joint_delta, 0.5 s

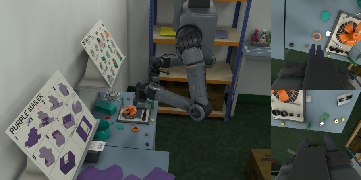R joints -32 5 -12 128 -25 -96 19, 226 -156 136, 0 0 -100, 32 -95 0, 54. L joints -19 15 -27 119 0 -90 37, 293 136 118, 12 0 -99, 11 -99 1, 8. Torso joints 601. Base. Camera 101 1527 1134, 13 -85 -51, -99 -15 0

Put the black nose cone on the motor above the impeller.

R501501499499500500502500 L304460718537415674344501 B500500500
